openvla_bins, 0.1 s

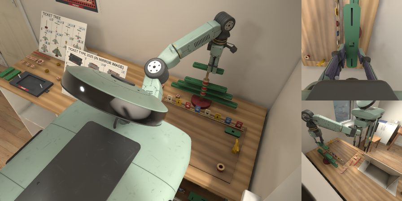R 319 -170 1135, 0 69 73, 42 -66 62, 33. Base. Camera 986, 0 -69 -73

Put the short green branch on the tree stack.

129 129 130 128 128 128 42 128 128 128
